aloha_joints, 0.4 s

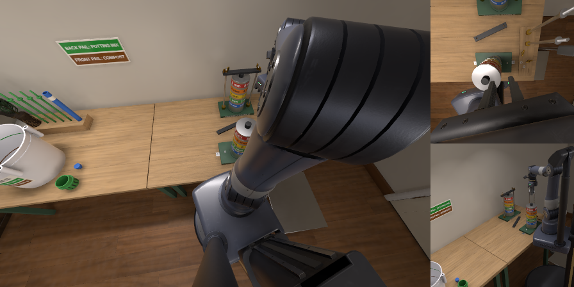R joints 40 3 98 0 79 -41, 300 -203 1151, 1 0 -100, 1 -100 0, 29. Torso joints 547. Base. Head -23 61. Camera 1 128 1555, 45 -19 -87, -38 -92 0
[0.706, 0.055, 1.708, 0.006, 1.374, -0.719, 0.26, 0.547, 0.000, 0.000, 0.000, -0.394, 1.059]

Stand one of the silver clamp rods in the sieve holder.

[0.878, 0.331, 1.392, -0.001, 1.412, -1.109, 0.26, 0.547, 0.000, 0.000, 0.000, -0.394, 1.059]
